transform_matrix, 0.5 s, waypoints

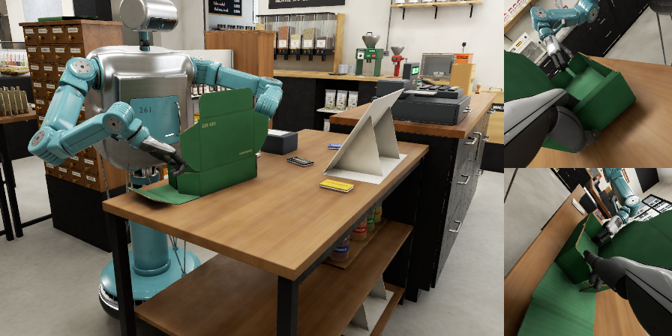R 524 -165 47, 20 1 -98, 15 99 4, 0, tips 65 95 79, 23 69 100, 5 72 105. L 515 126 27, -1 3 -100, -12 99 3, 13, tips 15 -36 122, 21 -64 125, 4 -65 124. Base. Camera 1520 -668 425, -73 61 -30, 64 77 0
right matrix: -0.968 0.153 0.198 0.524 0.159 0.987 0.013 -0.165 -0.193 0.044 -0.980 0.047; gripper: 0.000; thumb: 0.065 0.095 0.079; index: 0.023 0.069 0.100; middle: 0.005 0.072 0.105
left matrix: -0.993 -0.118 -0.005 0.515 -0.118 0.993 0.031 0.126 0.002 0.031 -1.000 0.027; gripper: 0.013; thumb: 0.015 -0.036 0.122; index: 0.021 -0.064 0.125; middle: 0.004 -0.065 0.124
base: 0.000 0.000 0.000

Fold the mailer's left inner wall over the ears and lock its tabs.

right matrix: -0.974 0.149 0.171 0.523 0.147 0.989 -0.029 -0.165 -0.173 -0.004 -0.985 0.029; thumb: 0.064 0.095 0.079; index: 0.024 0.070 0.101; middle: 0.004 0.082 0.113
left matrix: -0.992 -0.121 -0.032 0.517 -0.126 0.964 0.234 0.123 0.003 0.236 -0.972 0.029; gripper: 0.000; thumb: 0.017 -0.057 0.115; index: 0.020 -0.046 0.119; middle: 0.005 -0.059 0.122
